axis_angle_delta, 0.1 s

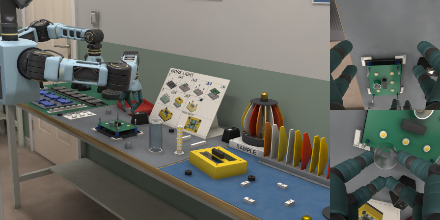R 505 -184 110, 0 -1 -100, -32 95 -2, 22, tips 19 -18 131, 19 20 131, -19 6 127, -19 -6 127. L 457 44 188, 0 0 -100, 100 -4 0, 80, tips 19 48 131, 19 -48 131, -19 -48 131, -19 48 131. Base. Camera -566 -1697 604, 62 74 -26, 77 -64 2

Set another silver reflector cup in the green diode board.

right position: -0.9 3.0 -2.9; rotation: 0.04 0.01 -1.00 17.0; gripper: 0.7; thumb: 0.0 1.3 -0.4; index: 0.0 -2.4 -0.9; middle: 0.0 -0.7 -0.4; ring: 0.0 0.8 -0.4
left position: 0.0 0.0 0.0; gripper: 8.1; thumb: 0.0 0.0 0.0; index: 0.0 0.0 0.0; middle: 0.0 0.0 0.0; ring: 0.0 0.0 0.0
base: 0.0 0.0 0.0
